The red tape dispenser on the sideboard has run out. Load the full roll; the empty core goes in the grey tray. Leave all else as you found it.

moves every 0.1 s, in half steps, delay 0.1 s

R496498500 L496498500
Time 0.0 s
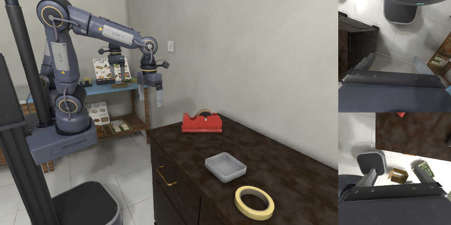C523 R479570438500600500569500428110e407486420 L423560522500600500431500572110e347486530

B502498495
B507495483
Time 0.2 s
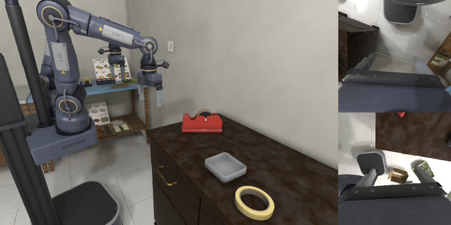C523 R479570438500600500569500427110e407486419 L423560522500600500431500573110e347486530

B513489468
R503500499 B519484453
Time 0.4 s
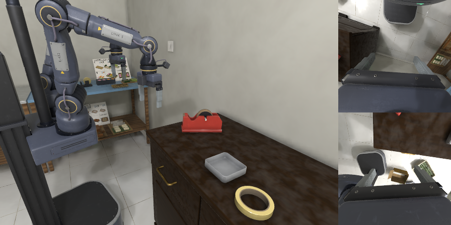C523 R480570432500600500565500424110e408486417 L429560519500600500435500576110e353486531

B523479441
B526477434
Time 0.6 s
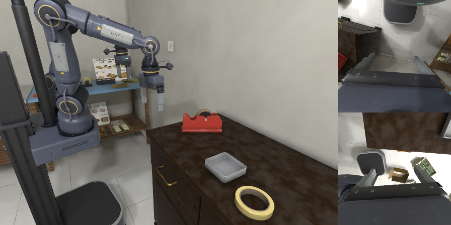C523 R483570424500600500561500421110e409486415 L436560514500600500439500580110e359486530

B527475428
B527476430
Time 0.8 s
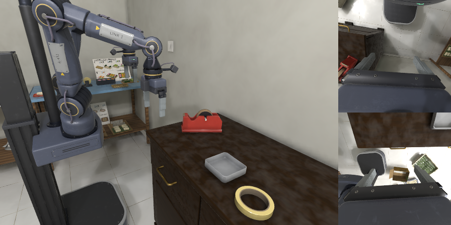C523 R485570411500600500552500415110e411486409 L449560505500600500448500585110e372486529

L496498499 B525478436
B521481446
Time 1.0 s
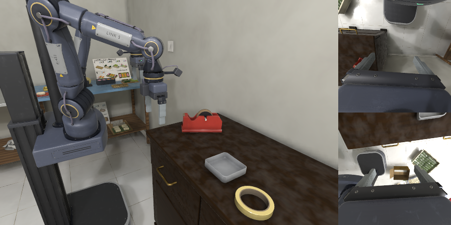C523 R487571394500600500541500409110e413486401 L462560492500600500459500591110e392486525

B516485458
B510491475
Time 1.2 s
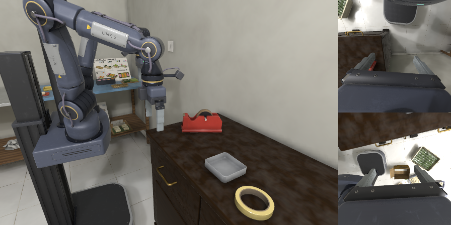C523 R486570387500600500536500407110e413486398 L467560486500600500464500593110e397486523

hold
hold
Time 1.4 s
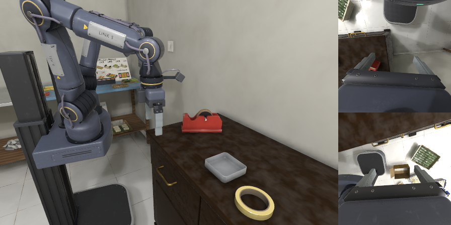C523 R486570383500600500533500406110e413486395 L470560482500600500467500594110e403486521

hold
hold
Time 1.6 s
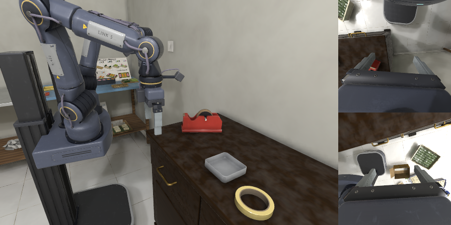C523 R486570383500600500534500406110e413486395 L469560483500600500466500594110e402486521

hold
hold
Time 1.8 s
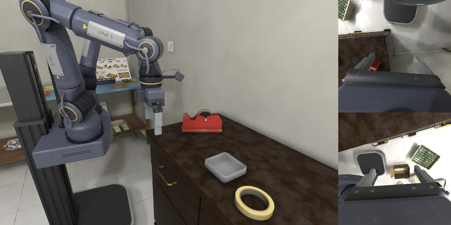C523 R486570383500600500534500406110e413486395 L469560482500600500466500594110e403486521

hold
R500496504500502500500 L511504500499494497460
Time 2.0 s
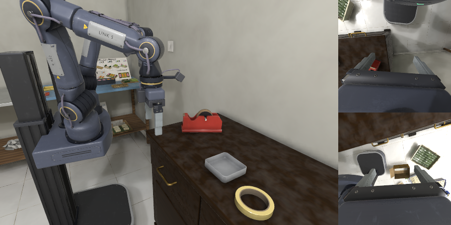C523 R486570383500600500534500406110e413486395 L469560483500600500466500594110e403486521

R508494507500504500500 L531510497496486494460
R517488513500508500500 L553516495493476491460
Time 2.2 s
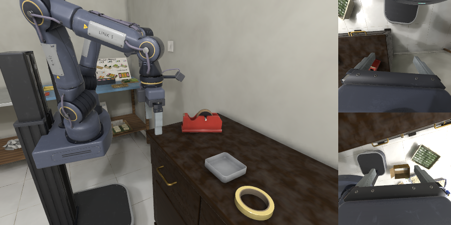C523 R487570383500600500533500405110e413486395 L471561482501600500464501593110e403487521

R525484518500510500500 L567520493492470488500
R532480523500514500500 L571522493490466486500
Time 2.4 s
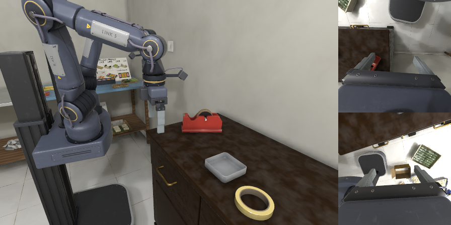C523 R490568385500600500529500404110e416486395 L480564481505600496452506588110e408489518

R538478525500516500500 L573522494490466486500
R539474528500518500500 L575520494490466486500
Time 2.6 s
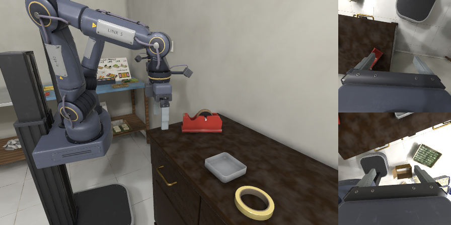C523 R494566388499600500523500403110e419487394 L488566480511599494442511580102e412490516

R539476528498518499500 L573520494490466486460
R541476526499518497500 L575522494491466484460
